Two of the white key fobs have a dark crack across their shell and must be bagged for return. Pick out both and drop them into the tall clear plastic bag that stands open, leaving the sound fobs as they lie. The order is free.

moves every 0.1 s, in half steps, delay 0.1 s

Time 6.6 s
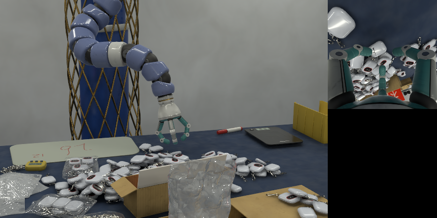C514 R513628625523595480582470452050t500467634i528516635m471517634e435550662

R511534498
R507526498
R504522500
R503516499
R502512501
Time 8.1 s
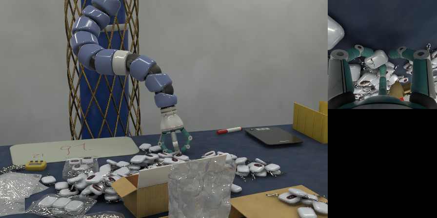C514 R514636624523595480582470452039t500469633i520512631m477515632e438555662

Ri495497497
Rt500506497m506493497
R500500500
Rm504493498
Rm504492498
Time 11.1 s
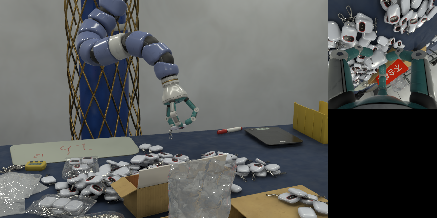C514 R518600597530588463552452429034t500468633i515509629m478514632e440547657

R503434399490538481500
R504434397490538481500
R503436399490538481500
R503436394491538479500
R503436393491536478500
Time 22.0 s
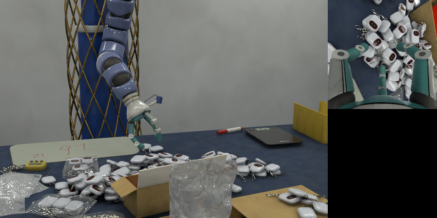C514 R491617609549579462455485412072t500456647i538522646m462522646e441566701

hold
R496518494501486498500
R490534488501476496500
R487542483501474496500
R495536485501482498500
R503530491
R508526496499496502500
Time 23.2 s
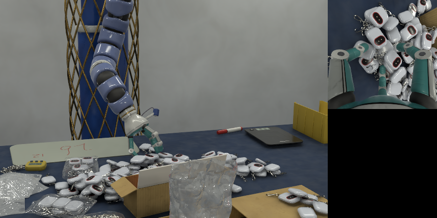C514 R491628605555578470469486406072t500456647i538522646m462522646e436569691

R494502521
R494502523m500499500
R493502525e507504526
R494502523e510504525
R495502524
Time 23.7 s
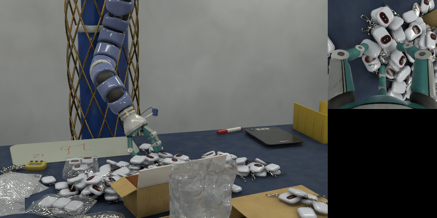C514 R489629610555578470469486406072t500456647i538522646m462522646e436570697

R497500520e508500520
R496498516e511500517
R495484509e510498508
R495470502500496500500
R491466501497484503500
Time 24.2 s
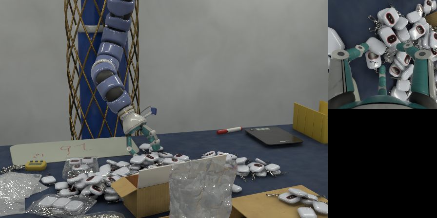C514 R488628613555578470469486406072t500456647i538522646m462522646e438569700

R487474501494470504500
R484484503492460505500e470490461
R485490501492456505500e472492455
R487494501491456507500
R488498504491456507500
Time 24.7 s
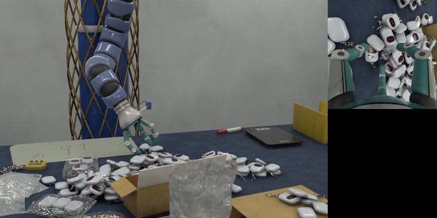C514 R485623614559579480494480402072t500456647i538522646m462522646e431567692

R488498504491456507500
R486496503491456507500
R486494503491456507500
R486496503491456507500
R486496503491456507500
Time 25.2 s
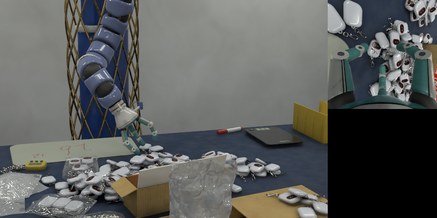C514 R482623615559581495528473408072t500456647i538522646m462522646e424564682

R486498503491458507500
R488498504492462505500
R490498503493466506500
R493496502496476505500
R496498500497484503500
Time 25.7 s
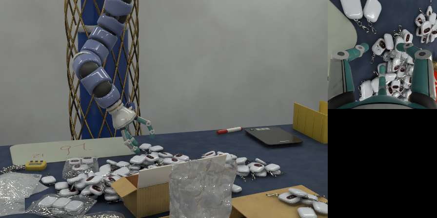C514 R479623616554584506556470423072t500456647i538522646m462522646e421561674

hold
hold
hold
R513510505496498499500t500504495i494497493m505497493
R524522509490494498500t500509491i491494488m509495488
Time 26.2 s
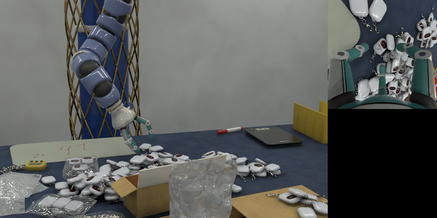C514 R479623616553584508560469426071t500457646i538522646m462522646e421561673

R534532511486492497500t500508491i496497494m504498494
R535532509486492497500i497498494m503498494
R530530507491496497500t500501497m501499497
R522528504
R514524503496500500500t500501500i499500499m501499499
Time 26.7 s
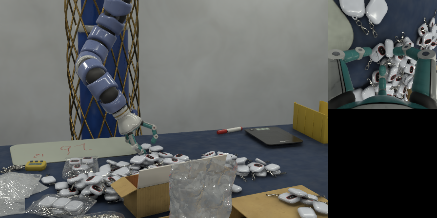C514 R486630617555583504562462431051t500466636i529517634m471517635e424564676

R509522503t500501502i496498498m505498498
R508516503t500501499i500500501m500501500
R506512502500500500500i501501501m499501501
R503508503i502501501
hold
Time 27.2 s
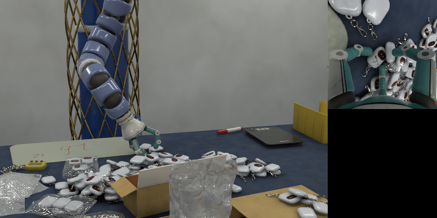C514 R488634617555583503562462432050t500467635i528516634m472517634e426565676

hold
hold
R499502497508508495500t500505498i496498498m504497498
R498504495515516488500
R498504495514514490500i496498499
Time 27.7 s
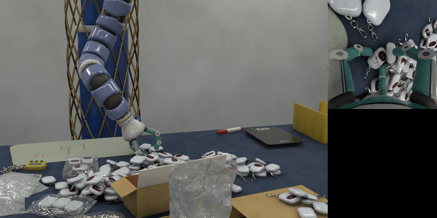C514 R488635617557582504560462429046t500469634i527516633m474516633e426566676

R501500498508508495500t500497501i495497500m497501501
Rm496500501
Rt500501500i498499499m503497499
Rt500504498i496498497m508494497
Rt500506497i494497496m510493495
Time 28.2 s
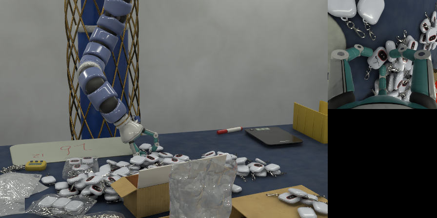C514 R488635617560580505555464424041t500469634i522513632m475515633e426567675

Ri495497497m507495496
Rt500506497m505494497
hold
hold
R497496503
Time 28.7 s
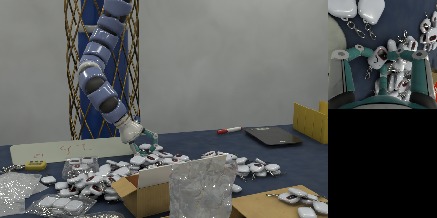C514 R488635617560580505555464424035t500469633i516510629m479515631e426567675

R494494504m503492498
R488494508
R484492509
R481490510
R481486510
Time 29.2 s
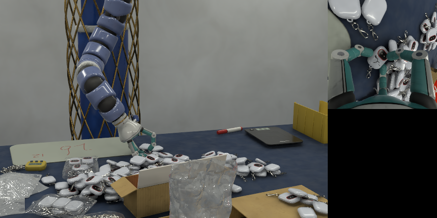C514 R485634618560580505555464424035t500469633i516510629m478515632e424566677

R486476510
R489462507
R495448502
R497438501
R503438499
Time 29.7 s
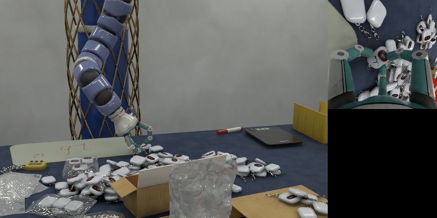C514 R482626619559580505555464424035t500469633i516510629m478514632e421563679

R504446501m503492498
R504462501
R504474500
hold
R502494501
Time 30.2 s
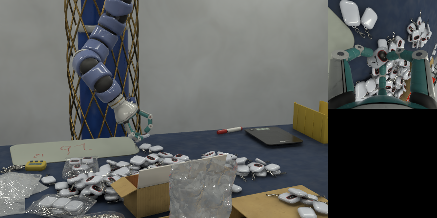C514 R483616619560580505555464424035t500469633i516510629m477514632e421560678

hold
hold
R506484479497510501500
R513470454493522502500
R521456431490532503500
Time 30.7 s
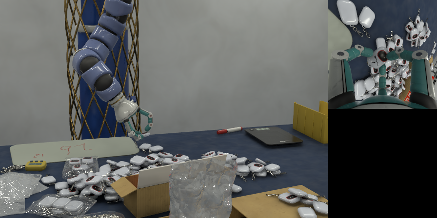C514 R484614615559580501551463422035t500469633i516510629m477514632e422560678

R523450419488538504500
R526446413488540504500
R526444412485542505500
R527444410485542505500
R527444410483544505500
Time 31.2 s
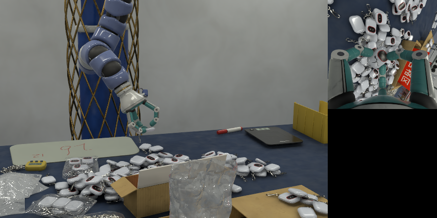C514 R489602595552582476527457414035t500469633i516510629m477514632e429558672

R525446409485544505500
R527446410486544503500
R527444410486542503500
R528444408485542505500
R529444404486542503500
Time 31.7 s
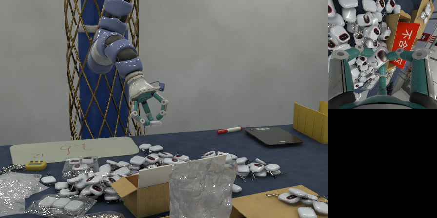C514 R494590573538580453500449414035t500469633i516510629m477514632e441556663

R532444397485542501500e567484435
R532444390486540497500e567482427
R531448388489538494500e569482423
R529456387492536488500
R530458383492532486500
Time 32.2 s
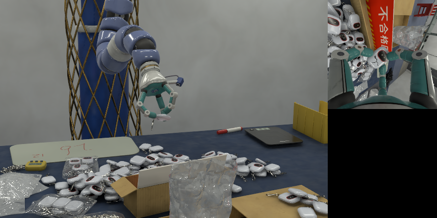C514 R501579547524575438473443422035t500469633i516510629m477514632e456552646

R530462383494528483500
R529464381494524481500
R531466381496522477500
R531468381494522476500
R528470383494522476500
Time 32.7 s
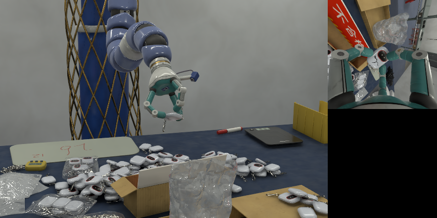C514 R507571519522569431450447431035t500469633i516510629m477514632e470546626

R528468383494520476500
R528472384495518479500
R528474383496518482500
R527486391497514484500
R527490397496512488500
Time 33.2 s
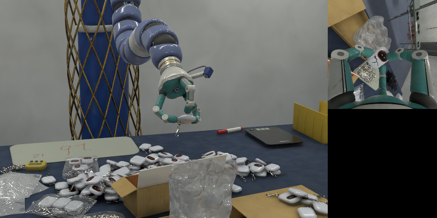C514 R515566491523563426433454441035t500469633i516510629m477514632e480536607

R524494406497508490500
R523500415498506493500
R519502424498506495500
R515514437500504496500
R512520449
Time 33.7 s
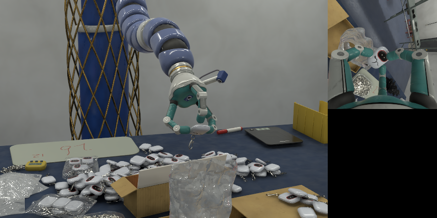C514 R520566471522560423428458445035t500469633i516510629m477514632e486523590

R508534467501502498500
R503544486
R501546498
R497540501
R499526504
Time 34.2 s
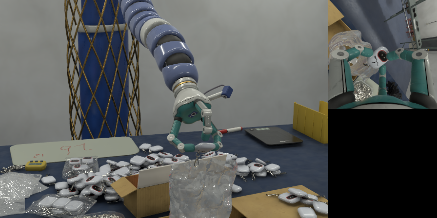C514 R521575466522560423427458446035t500469633i516510629m477514632e489519584

hold
hold
hold
hold
hold
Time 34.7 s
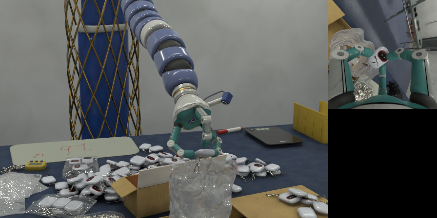C514 R521577466522561424427458446035t500469633i516510629m477514632e489519584

hold
R497494503
hold
hold
hold
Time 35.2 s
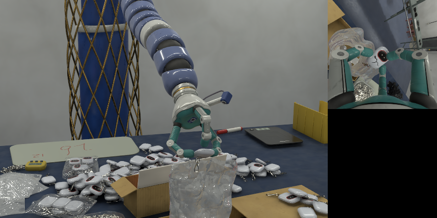C514 R521577466522561424427458446035t500469633i516510629m477514632e489519584

Rt500505497m503495498
Rt500502499m501498499
Rt500499501i501501500m499500500
Rt500497504i503502500m497501500
Rt500495507i505503500m496502501
